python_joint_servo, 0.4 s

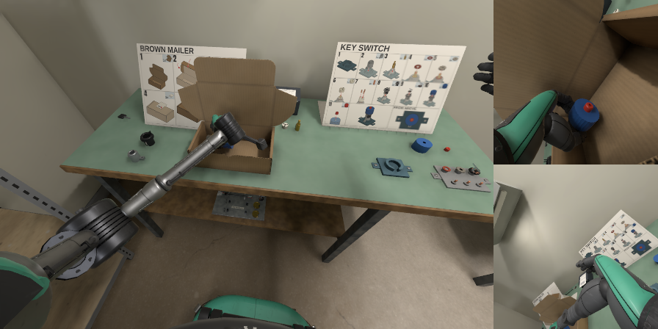R joints 5 39 36 117 -83 59 -127, 476 -334 1172, 33 94 -3, 94 -33 -3, 96, tips 15 -12 123, 21 106 124, 4 106 125, -13 107 122, -28 104 102. L joints 41 21 -42 90 -10 -81 29, 610 187 852, 13 47 -88, -99 1 -14, 29, tips 17 -24 124, 23 -68 125, 5 -69 125, -10 -43 56, -22 -42 51. Torso joints 261. Base. Head 9 43. Camera 127 12 1310, 64 11 -76, 15 -99 -2
right.servo_j([0.093, 0.679, 0.630, 2.035, -1.446, 1.036, -2.208])
right.gripper.move(0.096)
right.move_thumb(0.015, -0.012, 0.123)
right.move_index(0.021, 0.106, 0.124)
right.move_middle(0.004, 0.106, 0.125)
right.move_ring(-0.013, 0.107, 0.122)
right.move_little(-0.028, 0.104, 0.102)
left.servo_j([0.720, 0.358, -0.734, 1.562, -0.166, -1.418, 0.514])
left.gripper.move(0.029)
left.move_thumb(0.017, -0.024, 0.124)
left.move_index(0.023, -0.068, 0.125)
left.move_middle(0.005, -0.069, 0.125)
left.move_ring(-0.010, -0.043, 0.056)
left.move_little(-0.022, -0.042, 0.051)
torso.move(0.261)
base.move(0.000, 0.000, 0.000)
head.move(0.149, 0.759)

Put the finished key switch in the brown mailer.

right.servo_j([0.092, 0.678, 0.631, 2.036, -1.446, 1.037, -2.209])
left.servo_j([0.712, 0.355, -0.736, 1.547, -0.174, -1.400, 0.525])
left.gripper.move(0.015)
left.move_thumb(0.017, -0.046, 0.117)
left.move_index(0.023, -0.060, 0.123)
left.move_middle(0.005, -0.057, 0.120)
left.move_little(-0.021, -0.041, 0.051)
head.move(0.147, 0.759)
